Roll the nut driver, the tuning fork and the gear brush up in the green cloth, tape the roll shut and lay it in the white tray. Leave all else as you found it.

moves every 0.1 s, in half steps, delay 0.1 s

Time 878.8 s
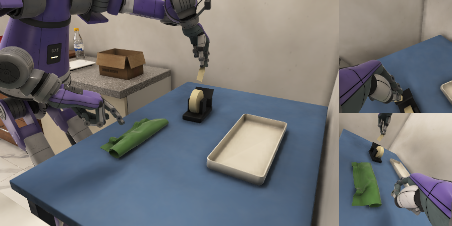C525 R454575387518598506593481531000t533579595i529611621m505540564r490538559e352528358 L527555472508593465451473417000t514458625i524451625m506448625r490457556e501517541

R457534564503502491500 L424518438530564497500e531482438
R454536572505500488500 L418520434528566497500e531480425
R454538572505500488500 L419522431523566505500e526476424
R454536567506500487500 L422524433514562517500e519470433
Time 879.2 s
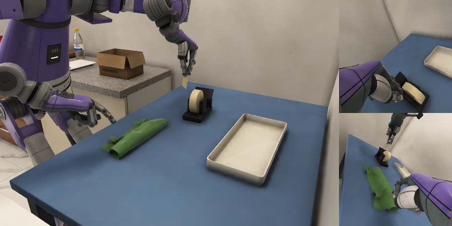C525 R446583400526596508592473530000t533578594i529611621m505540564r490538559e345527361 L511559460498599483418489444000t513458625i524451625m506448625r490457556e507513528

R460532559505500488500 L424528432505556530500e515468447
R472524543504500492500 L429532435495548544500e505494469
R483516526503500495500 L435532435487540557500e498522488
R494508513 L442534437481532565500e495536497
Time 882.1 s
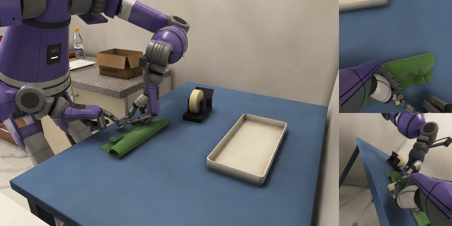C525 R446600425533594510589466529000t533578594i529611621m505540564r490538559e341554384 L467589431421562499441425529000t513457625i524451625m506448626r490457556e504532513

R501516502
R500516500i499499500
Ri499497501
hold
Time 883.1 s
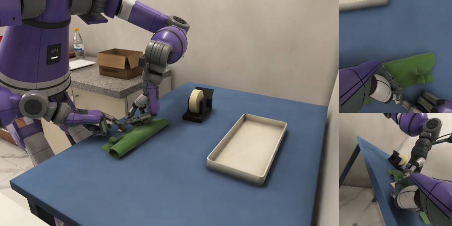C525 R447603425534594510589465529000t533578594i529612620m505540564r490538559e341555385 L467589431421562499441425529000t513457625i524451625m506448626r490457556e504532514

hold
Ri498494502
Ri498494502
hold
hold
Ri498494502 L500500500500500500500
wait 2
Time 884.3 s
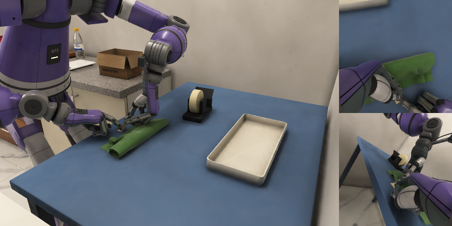C525 R447603425534594510589465529000t533578594i529610621m505540564r490538559e341555385 L467589431422563499440426530000t513457625i524451625m506448626r490457556e504532514

hold
hold
Ri497494503 Lt503489496i498504498m500505497r500501502
Lt502501499i499496500m500498499r500502506
Lt502509500i500490501m500492500r500501507
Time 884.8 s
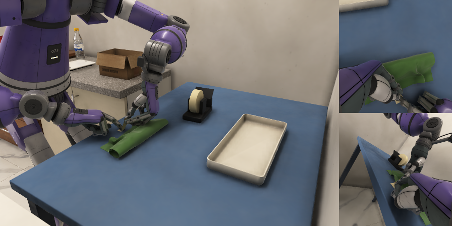C525 R447603426534594511589465529000t533578594i529610622m505540564r490538559e341555385 L467589431422563499440426530000t513457624i524450625m506447625r490458558e504532514

Lt502511500i500489500m500491500r500501506
Lt501510500i500489499m500491500r500501505
Lt500505500m500492500
Ri498494501 Lt500501500m500492500
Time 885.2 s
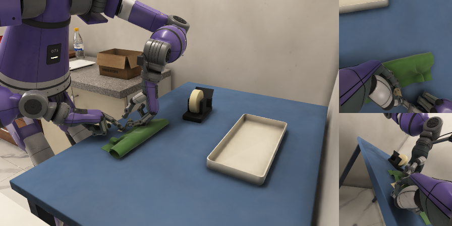C525 R447603426534594511589465529000t533578594i529610622m505540564r490538559e341555385 L467588431423563499439426530013t515468624i524438625m506442625r490459565e504532514

hold
L501506502502500506500i500501500m499493501
L499506503502498508500i500502500m499493501
L497506503502498508500i500503500
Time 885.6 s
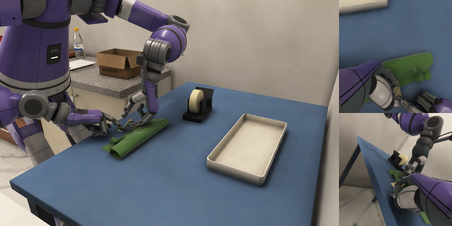C525 R447603426534594510589465529000t533578594i529610621m505540564r490538559e341555385 L467588431422563499440426530016t515468624i524435625m506439624r490460566e504532513

L497504505m499494501
L503500501i500503500m500494502
L510494497t500504500i500498500m500491501
L515488493t500509500i500492500m499485501
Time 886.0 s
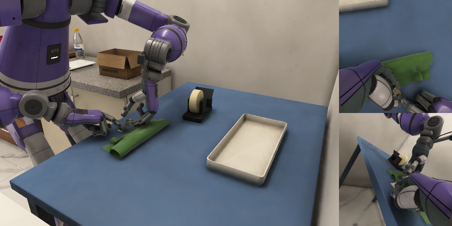C525 R447603426534594510589465529000t533578594i529610621m505540564r490538559e341555385 L467587431421562499441425529016t515468624i524437625m506436625r490460566e504532514

Ri498494503 L518482492501500502500t500514500i499484500m499480499
L525476492501502496500t500517500i499479499m499477498
L534472493500502485500t500516500i500484500m500478497
L538478500497506472500i500492500m500484498
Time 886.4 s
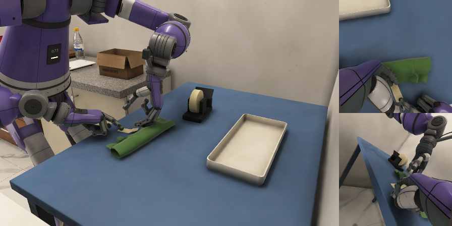C525 R447603426534594511589465529000t533578594i529609622m505540564r490538559e341555385 L471583430423564500439426530053t515484624i523419625m505413624r490460566e505530513

L537486509497508457500
Ri499496501 L535490516496510449500m501507502
L535492518496510447500m501512502
L533494519496510449500m501512502
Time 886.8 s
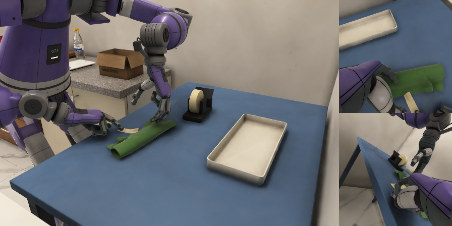C525 R447603425534593511589465529000t533578594i529609622m505540564r490538559e341555385 L480580432447585501421450536067t515492624i523414625m506406624r490460566e507525513

L531496519496512449500e504484505
L531496517497512451500
L530496516496510453500
L523498514496506461500
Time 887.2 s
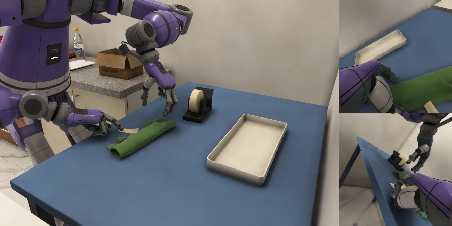C525 R447603425534594511589465529000t533578594i529610621m505540564r490538559e341555385 L489579436482598501412483544063t515492624i523414625m506414625r490460566e507522515

Ri498495501 L516498510498504473500
L510500505500502485500
hold
Ri498495502
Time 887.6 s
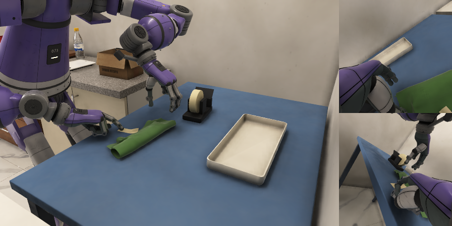C525 R447603425534594510589465529000t533578594i529610621m505540564r490538559e341555385 L493579438500600500411500546063t515492624i523414625m506414625r490460566e507522516

hold
L497500499500502500500
L486504496503506503500
L472510492504510507500
L460516486506516511500
L448520483508522512500e501504470
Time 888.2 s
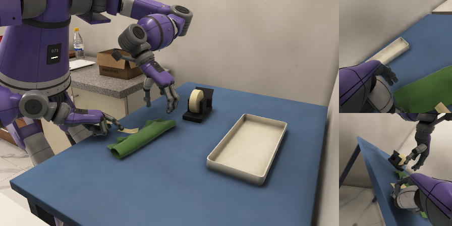C525 R447603425534594510589465529000t533578594i529610621m505540564r490538559e341555385 L489580437497600502413497550063t515492624i523414625m506414625r490460566e507523514

L451524484508520512500
L461526489507516510500
L477528493504510507500
Ri498495502 L491526497
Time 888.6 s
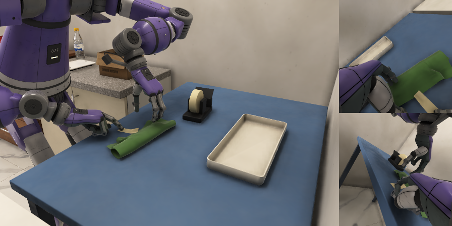C525 R447603425534594510589465529000t533578594i529610621m505540564r490538559e341555385 L478586434489599509423486562063t515492624i523414625m506414625r490460566e506526508

L500516500
hold
L500502500
L500502500
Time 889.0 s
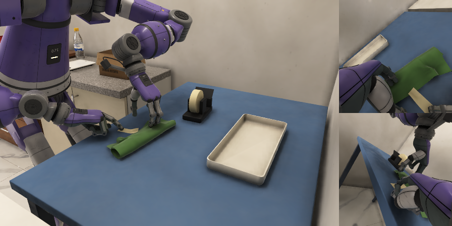C525 R447603426534594510589465529000t533578594i529610621m505540564r490538559e341555385 L478588434489599509423486562062t515492624i523414625m506415625r490460566e506527508

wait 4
Ri498496502
L500504500
hold
L500502500
L498502501500498500500i501500500
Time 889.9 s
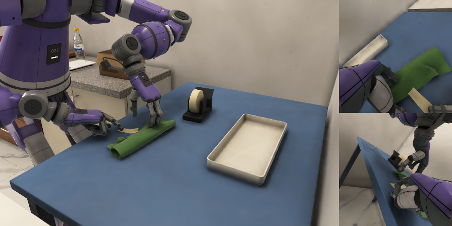C525 R447603425534594511589465529000t533578594i529610622m505540564r490538559e341555385 L478589434489599509423486562062t515492624i523414625m506415625r490460566e506527508

L494502502500496500500
L490502503500494500500
Ri498496501 L489502504501492502500m499499501
L489502504501490502500
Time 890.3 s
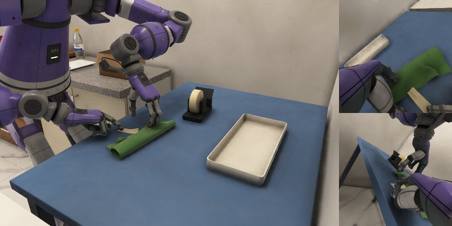C525 R447603426534593511589465529000t533578594i529610622m505540564r490538559e341555385 L477589435489599508421486560062t515492624i524415625m507415625r490460566e506528508

L489502504500492500500i500501500
L489502504500492500500
L489502504501492502500
L490502503501494502500
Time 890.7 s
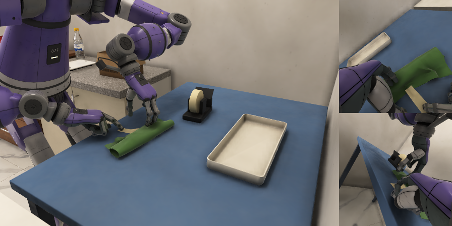C525 R447603426534594511589465529000t533578594i529610621m505540564r490538559e341555385 L475589435489599507417487555062t515492624i524415625m506415626r490460566e505530506

hold
Li500499501m501500500
hold
Li500499500m501500499
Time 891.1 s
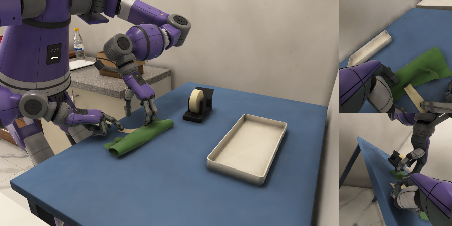C525 R447603426534594511589465529000t533578594i529610621m505540564r490538559e341555385 L473589436488599507416486552062t515492624i524415625m506414626r490460566e505531506

hold
hold
L501502497
L507502496
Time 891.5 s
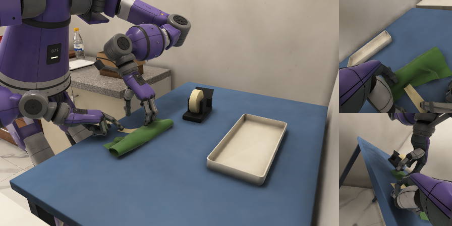C525 R447603426534594511589465529000t533578594i529610621m505540564r490538559e341555385 L473589436488599507416486552062t515492624i524415625m507415625r490460566e505531505

L512502492i500499500
L512504492
L510504493
Lm499500501
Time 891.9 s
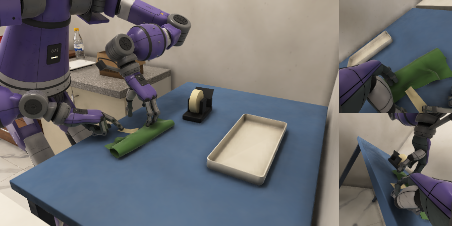C525 R447603426534594511589465529000t533578594i529610621m505540564r490538559e341555385 L475589435488599507416486553062t515492624i524415625m507415625r490460566e505530505

Ri499496501
L502504499502500499500
hold
hold
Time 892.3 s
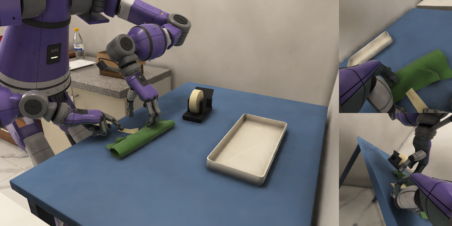C525 R447603425534594510589465529000t533578594i529610621m505540564r490538559e341555385 L476589434489599507416487553062t515492624i524415625m506416625r490460566e505530505

Lm500498501
Ri498496502 L502502499501498502500
L505504496
L509506495501496502500
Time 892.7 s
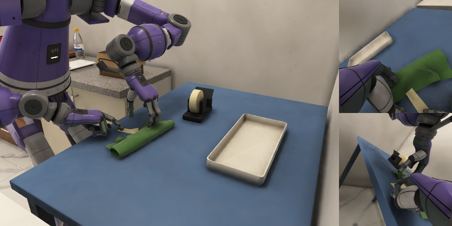C525 R447603425534594510589465529000t533578594i529610621m505540564r490538559e341555385 L476589434488599507416486552062t515492624i524415625m506415625r490460566e505530505

L509506495m500498500
L508506493503496501500
Ri498496502 L510504493503496501500m500497501
L510504493500496500500
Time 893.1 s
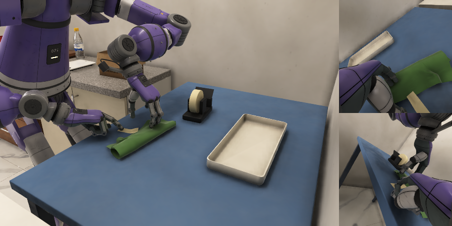C525 R447603425534594510589465529000t533578594i529610621m505540564r490538559e341555385 L478589432488599507415486550062t515492624i524414625m506415625r490460566e505530504

L510504493500496500500
L506502494m500501500
L503500497500498500500m500502499
Ri499496501
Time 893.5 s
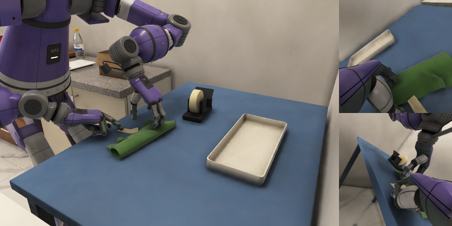C525 R447603425534593511589464529000t533578594i529610622m505540564r490538559e341555385 L480590431488599507413486548063t515492624i524414625m506413626r490460566e505531503

hold
Ri499496500
hold
Ri498496501 L501496502500502500500
L501488508500506500500
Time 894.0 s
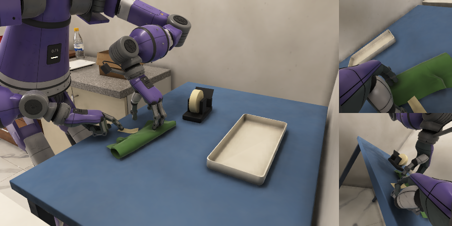C525 R447603425533594510589465529000t533578594i529610621m505540564r490538559e341555385 L480589431488599507413486548062t515492624i524414625m506415625r490460566e505531503

L501486516500510500500
L501492523500514500500
L501502523500514500500
L501510516500510500500
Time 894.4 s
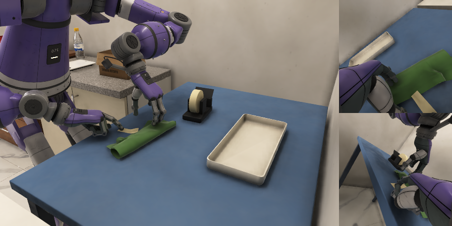C525 R447603425533594510589465529000t533578594i529610621m505540564r490538559e341555385 L480587435489599508417486555062t515492624i524414625m506415625r490460566e505529507

R499504496501502502500i498496502 L499510509501506502500
hold
L500502500
R501504497i498495502
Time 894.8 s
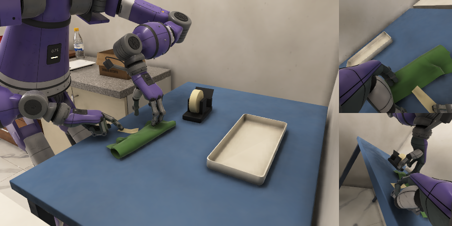C525 R447603425534594511589465528000t533578594i529610621m505540564r490538559e341555385 L480589437488599509420485558062t515492624i524414625m506415625r490460566e505529511

hold
Ri498495502
hold
Li500501500
L502502499m500499501
hold
L500502500
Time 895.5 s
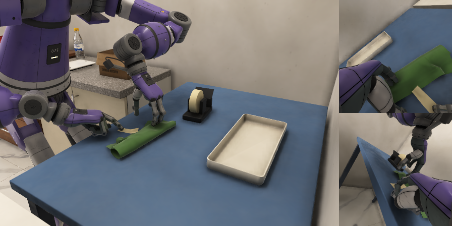C525 R447603426534593511589464528000t533578594i529610621m505540564r490538559e341555385 L480589436488599509420485558062t515492624i524415625m506415625r490460566e505529511

L500502500500500500500
hold
Lm500501500
L498504501
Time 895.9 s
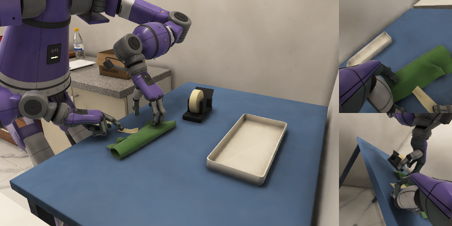C525 R447603426534593511589464528000t533578594i529610621m505540564r490538559e341555385 L480589436488599508420486558062t515492624i524415625m506414626r490460566e505529511

hold
hold
L500502500
hold
L496504499500494500500
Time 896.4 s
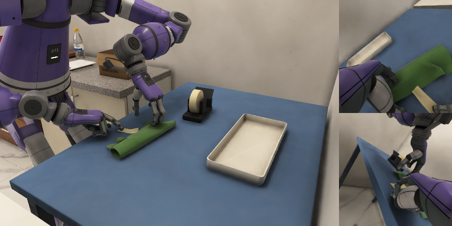C525 R447603426534593511589464528000t533578594i529610621m505540564r490538559e341555385 L480589436489599508420486558062t515492624i524415625m506415625r490460566e505529511

L492504501500488500500
L487502500501486502500
L485502500501484502500m500501500
L487504500501484502500
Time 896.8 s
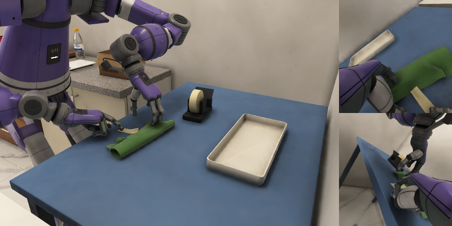C525 R447603426534593511589464528000t533578594i529610621m505540564r490538559e341555385 L478589437488599507415486551062t515492624i524415625m506415625r490460566e505530509

L487502500500484500500
Ri498496501 L488502502500482500500
L488502502501484502500i500499500
L489502499503486501500
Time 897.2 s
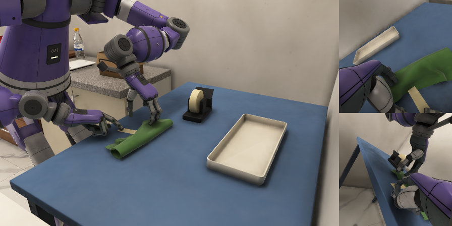C525 R447603426534593511589464528000t533578594i529610621m505540564r490538559e341555385 L476589437488599505409487540062t515492624i524415625m506415625r490460566e503534506

L492504501503488501500
L494504500m500499500
Ri498496502
hold
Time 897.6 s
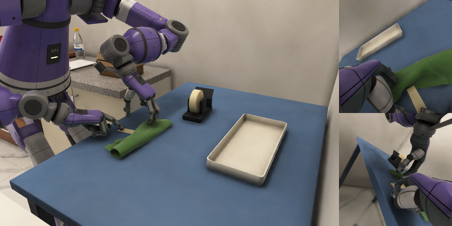C525 R447603426534594511589465528000t533578594i529610621m505540564r490538559e341555385 L474589437487599505407486534062t515492624i524415625m506416625r490460566e502536503

hold
R501496496 L504504499501508502500i500501500m500498501
R501488496 L510502499501516502500
R503478497499502503500 L515502500501522502500
